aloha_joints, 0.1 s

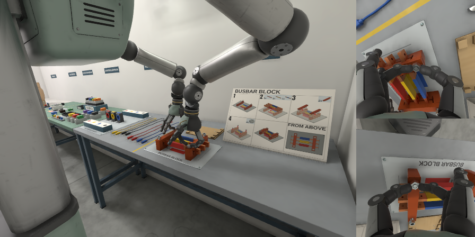R joints 61 32 -98 105 -64 -26 57, 384 -83 64, -1 14 -99, -15 98 14, 11, tips 0 -16 129, 23 85 142, 0 13 130, -23 88 141. L joints 73 11 -109 65 -71 -3 -62, 521 97 63, -12 7 -99, 87 -46 -14, 11, tips 0 17 129, 23 -77 145, 0 -13 130, -23 -79 145. Torso joints 893. Base. Camera -135 -450 387, 75 60 -29, 61 -79 -7
[1.282, 0.189, -1.895, 1.130, -1.241, -0.045, -1.085, 0.09, 0.000, 0.017, 0.129, 0.023, -0.077, 0.145, 0.000, -0.013, 0.130, -0.023, -0.079, 0.145, 1.060, 0.564, -1.713, 1.836, -1.122, -0.461, 1.002, 0.09, 0.000, -0.016, 0.129, 0.023, 0.085, 0.142, 0.000, 0.013, 0.130, -0.023, 0.088, 0.141, 0.893, 0.000, 0.000, 0.000]

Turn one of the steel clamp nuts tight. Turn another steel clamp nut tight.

[1.334, 0.156, -2.013, 1.183, -1.185, -0.042, -1.475, 0.00, 0.000, 0.008, 0.123, 0.023, -0.077, 0.145, 0.000, 0.001, 0.122, -0.023, -0.079, 0.145, 1.004, 0.580, -1.670, 1.862, -1.125, -0.558, 1.388, 0.00, 0.000, -0.008, 0.124, 0.023, 0.085, 0.142, 0.000, -0.003, 0.122, -0.023, 0.089, 0.141, 0.894, 0.000, 0.000, 0.000]
